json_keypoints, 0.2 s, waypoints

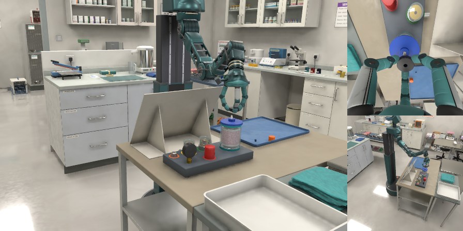R 659 -73 210, 0 0 -100, -91 42 0, 32, tips 0 -24 152, 21 12 152, -22 13 152. Base. Camera 1678 -804 508, -88 40 -26, 41 91 1
{"arm": {"points": [658.7, -73.2, 329.6, 682.8, -84.4, 209.7, 635.3, -62.4, 209.6], "thumb": [0.0, -23.6, 151.6], "index": [21.3, 12.3, 151.5], "middle": [-21.7, 12.6, 151.6]}, "base": [0.0, 0.0, 0.000]}

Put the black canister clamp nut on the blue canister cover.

{"arm": {"points": [662.0, -85.6, 325.6, 679.6, -93.6, 205.7, 645.0, -78.0, 205.6], "thumb": [0.0, -12.2, 147.0], "index": [5.8, 3.3, 144.0], "middle": [-5.2, 1.1, 142.6]}, "base": [0.0, 0.0, -0.001]}
